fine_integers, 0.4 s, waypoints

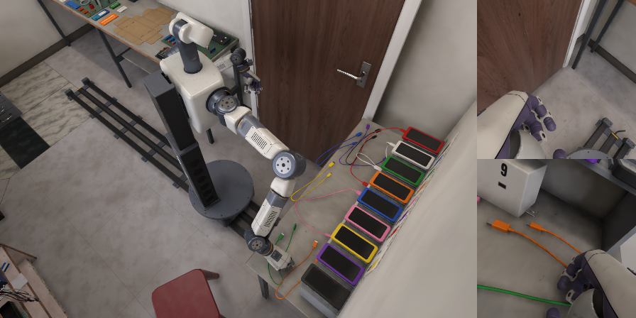R -40 -732 780, 20 5 -98, 26 -96 0, 14, tips 17 27 106, 17 67 108, 6 43 74, -10 40 66, -21 39 59. L 365 63 866, -51 -44 -74, -86 21 46, 14, tips 17 -26 106, 17 -67 108, 7 -43 74, -10 -40 66, -21 -39 60. Base. Camera -281 -982 2104, 23 50 -84, 83 -56 -10
-4030,-73173,77966,-30716,-4124,-3233,1376,1739,2658,10644,1720,6742,10754,640,4327,7434,-970,4023,6580,-2104,3884,5931,36475,6320,86649,16233,-17763,-232,1409,1710,-2620,10623,1717,-6734,10784,655,-4323,7443,-968,-3988,6587,-2135,-3884,5972,0,0,0

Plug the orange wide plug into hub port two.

-4141,-72789,83426,-30716,-4117,-3239,1408,1730,2639,10650,1769,6707,10734,640,4332,7451,-981,4088,6513,-2151,3919,5910,36497,6327,86651,16233,-17763,-233,1451,1711,-2555,10678,1706,-6721,10785,655,-4327,7456,-974,-3987,6594,-2080,-3882,5905,2,-5,-2
